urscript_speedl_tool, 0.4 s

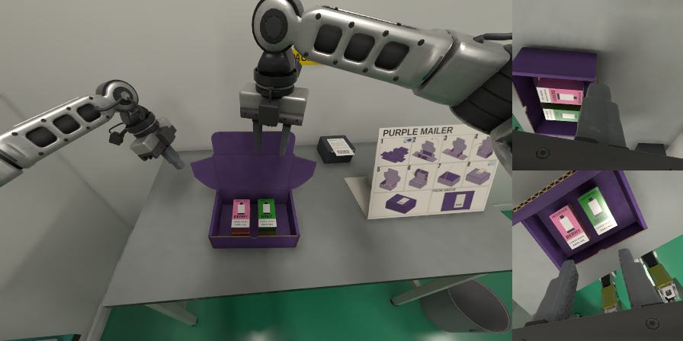R 31 243 315, 0 100 0, 96 0 -27, 42. L -221 361 387, 34 94 0, 12 -5 99, 0. Base. Head 0 45. Camera 561, 0 71 71, 100 0 0

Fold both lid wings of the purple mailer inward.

speedl(in_tool([0.080, -0.121, -0.074, 0.01, 0.00, 0.33]), a=5) # right
rq_move(189) # right
speedl(in_tool([0.000, 0.000, 0.000, 0.00, 0.00, 0.00]), a=5) # left
rq_move(255) # left
set_base([0.000, 0.000, 0.000])
set_head([0.00, 0.00])
